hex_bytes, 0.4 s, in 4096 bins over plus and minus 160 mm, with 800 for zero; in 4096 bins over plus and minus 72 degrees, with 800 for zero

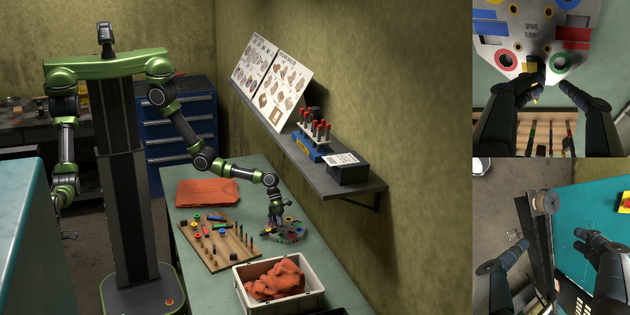R -635 1057 1208, 17 74 -65, 20 -67 -71, 70, tips 0 -44 146, 12 43 147, -12 43 147. L 174 1308 1807, 0 100 0, 39 0 -92, 23, tips 0 21 146, 12 -20 147, -12 -19 147. Base. Camera 1386, -1 46 89, 100 1 0

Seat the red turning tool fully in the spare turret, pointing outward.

8008008008008008007148008008008008008008008008005566B45A88018009E2C5F800800800800800800800800800800800800
